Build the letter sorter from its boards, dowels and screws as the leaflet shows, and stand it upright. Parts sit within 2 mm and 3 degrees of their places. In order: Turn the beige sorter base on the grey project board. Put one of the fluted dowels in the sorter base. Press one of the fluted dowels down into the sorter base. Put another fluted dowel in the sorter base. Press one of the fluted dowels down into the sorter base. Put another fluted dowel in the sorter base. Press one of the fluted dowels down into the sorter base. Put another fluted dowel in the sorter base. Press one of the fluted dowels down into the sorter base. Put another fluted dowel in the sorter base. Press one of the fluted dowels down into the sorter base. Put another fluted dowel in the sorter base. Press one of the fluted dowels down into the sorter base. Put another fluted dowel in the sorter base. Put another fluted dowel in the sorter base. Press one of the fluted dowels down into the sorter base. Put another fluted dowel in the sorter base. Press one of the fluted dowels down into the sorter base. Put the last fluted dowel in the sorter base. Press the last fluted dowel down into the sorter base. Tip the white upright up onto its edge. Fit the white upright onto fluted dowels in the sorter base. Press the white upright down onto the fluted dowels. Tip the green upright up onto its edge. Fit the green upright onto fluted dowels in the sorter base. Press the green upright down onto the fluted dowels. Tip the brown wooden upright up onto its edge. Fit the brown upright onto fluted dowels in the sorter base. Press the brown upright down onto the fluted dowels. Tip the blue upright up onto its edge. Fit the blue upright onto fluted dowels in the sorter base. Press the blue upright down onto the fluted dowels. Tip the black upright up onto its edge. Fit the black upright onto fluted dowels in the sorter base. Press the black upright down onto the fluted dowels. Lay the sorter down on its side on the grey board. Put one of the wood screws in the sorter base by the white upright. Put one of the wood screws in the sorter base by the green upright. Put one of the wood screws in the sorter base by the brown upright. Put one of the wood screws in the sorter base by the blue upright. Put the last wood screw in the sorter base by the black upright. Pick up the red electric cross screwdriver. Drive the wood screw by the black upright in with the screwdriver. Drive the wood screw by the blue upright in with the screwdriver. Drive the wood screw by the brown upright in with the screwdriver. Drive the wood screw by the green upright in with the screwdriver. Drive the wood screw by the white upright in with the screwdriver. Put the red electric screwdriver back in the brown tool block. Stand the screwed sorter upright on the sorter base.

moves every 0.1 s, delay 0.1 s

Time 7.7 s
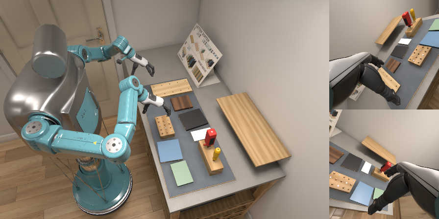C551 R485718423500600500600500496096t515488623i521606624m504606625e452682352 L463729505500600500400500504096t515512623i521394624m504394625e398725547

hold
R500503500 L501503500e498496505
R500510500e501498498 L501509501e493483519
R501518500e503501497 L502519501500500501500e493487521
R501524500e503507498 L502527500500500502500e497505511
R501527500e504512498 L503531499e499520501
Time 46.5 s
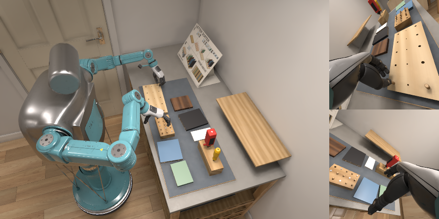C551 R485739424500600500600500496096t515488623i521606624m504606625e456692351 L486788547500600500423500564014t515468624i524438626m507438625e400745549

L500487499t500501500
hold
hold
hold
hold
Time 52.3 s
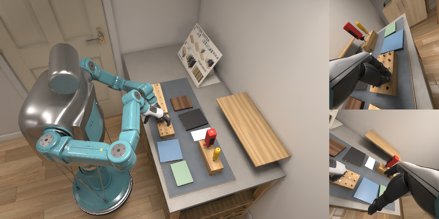C551 R485739423500600500600500496096t515488623i521606624m504606625e456692351 L486788462499600500424500565000t515460624i524449626m506445626e416764521

L500495500
L500490500
L500486501
L499482506
L496481513
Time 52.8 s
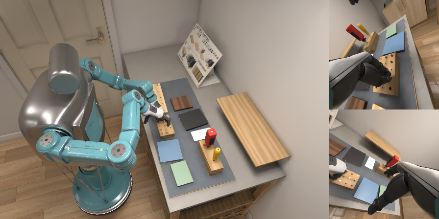C551 R485739423500600500600500496096t515488623i521606624m504606625e456692351 L486783463499600500424500565000t515460624i524449626m506445626e418763522

L491487527e489493518
L487494540e477492527
L485499549
L484501553
L484501553
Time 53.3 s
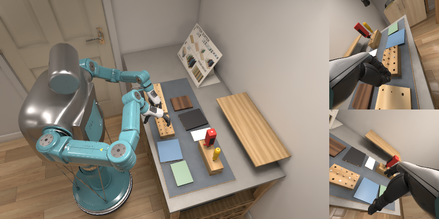C551 R485739424500600500600500496096t515488623i521606624m504606625e456692351 L480779481500600500424500565000t515460624i524449626m506445626e410758533

L484502553
L484502553e464482523
L484502553e465484516
L484502553e468486512
L484502552e471489508
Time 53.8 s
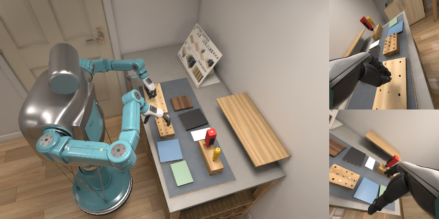C551 R485739423500600500600500496096t515488623i521606624m504606625e456692351 L471779509500600500424500565000t515460624i524449626m506445626e390748547

L485505547
L487509541
L492515527
L496518513
L499515504
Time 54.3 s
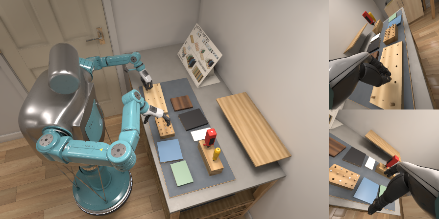C551 R485739424500600500600500496096t515488623i521606624m504606625e456692351 L465784530500600499424500565000t515460624i524449626m506445626e379746549

L500509501
L500504500
hold
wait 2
L499501500
L499502500
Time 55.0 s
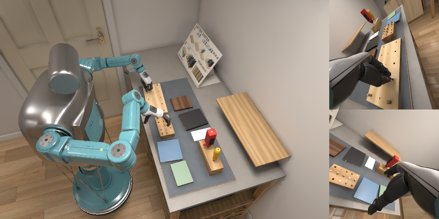C551 R485739423500600500600500496096t515488623i521606624m504606625e456692351 L465787530499600500424500565000t515460624i524449626m506445626e378747548

L499503500
L499504500
L500505500
L500505500
L500504500
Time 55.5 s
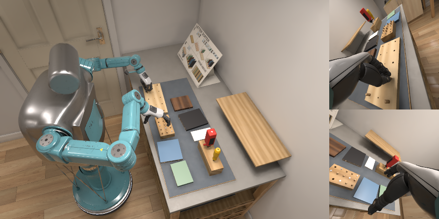C551 R485739423500600500600500496096t515488623i521606624m504606625e456692351 L464789530499600500424499565000t515460624i524449626m506445626e378747547

L500503500
hold
hold
Lt500499500i499499500m500499500
Lt500504500i500492500m500495500
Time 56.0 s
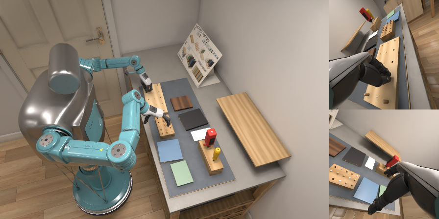C551 R485739423500600500600500496096t515488623i521606624m504606625e456692351 L464790530499600500424500565000t515461624i524449626m506446625e378748547

Lt500507500i501487501m500493500
Lt500507500i500490500m500493500
Li500495499m500496500
Lt500502500i499500499
hold
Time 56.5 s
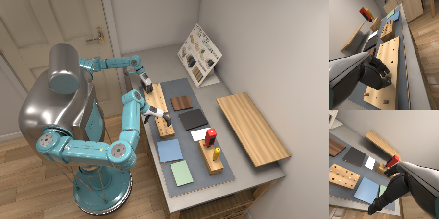C551 R485739423500600500600500496096t515488623i521606624m504606625e456692351 L464790530499600500424500565015t515468624i524438625m506438625e378748547

L500499500
L500492500
L500485499
L503488497
L505495496
L507502495
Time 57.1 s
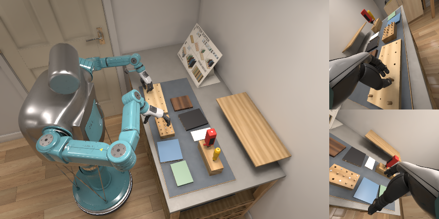C551 R485739423500600500600500496096t515488623i521606624m504606625e456692351 L465786529499600500424500565015t515468624i523438625m506438625e378746548

L507505494
L505508496
L502510499
L500512500
L499513501
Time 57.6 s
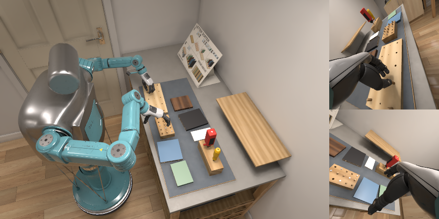C551 R485739423500600500600500496096t515488623i521606624m504606625e456692351 L468788528500600500424500564016t515469624i523438625m506438625e381747548

L499513501t500499500
L499513500t500499500
L499512500
L499510500
L500503500t500499501
